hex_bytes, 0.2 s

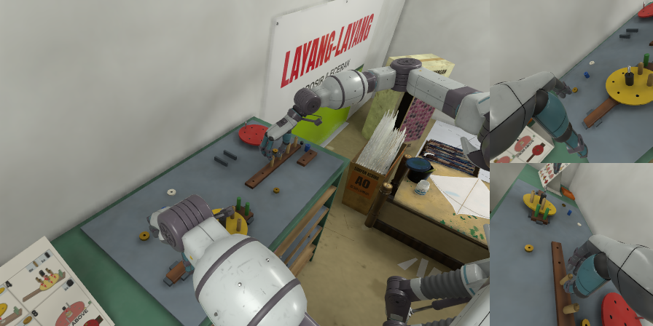R 176 771 1028, -4 100 -2, -92 -4 -38, 23, tips 21 36 153, 33 80 155, 9 80 155. L -134 676 481, 1 100 0, 65 0 -76, 119, tips 21 14 152, 34 -129 154, 9 -130 155. Base. Camera 1677, 4 63 78, 100 -7 0

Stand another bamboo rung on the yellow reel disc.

8017FD884800800800CD4800800800800800800800800800800800800800800800000800800800800800800800800800800800800
